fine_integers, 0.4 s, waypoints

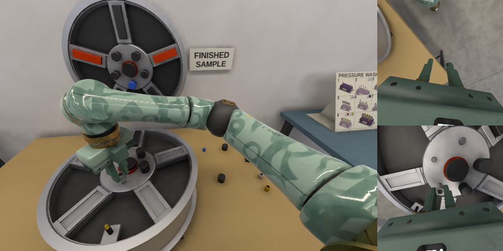R 497 -19 201, 0 -1 -100, 50 -86 0, 18. L 385 423 269, -1 0 -100, -28 96 0, 35. Base. Head -32 34. Camera 186 -46 528, 71 -44 -56, -52 -85 0
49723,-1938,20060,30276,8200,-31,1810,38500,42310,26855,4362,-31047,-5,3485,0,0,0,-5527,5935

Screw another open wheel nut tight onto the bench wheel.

49710,-1938,19228,30354,8114,144,1,38491,42246,26852,4362,-31048,-9,3485,8,9,6,-5519,5935
